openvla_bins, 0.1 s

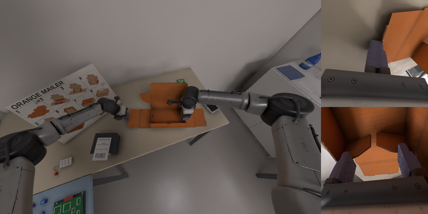R 148 33 674, 0 50 87, -4 -87 50, 80. L -225 65 720, 40 45 80, 92 -22 -33, 0. Base. Head -9 60. Camera 680, 0 -50 -87

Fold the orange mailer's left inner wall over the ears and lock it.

128 128 128 128 128 128 218 130 127 126 128 136 123 0 128 128 128 128 128
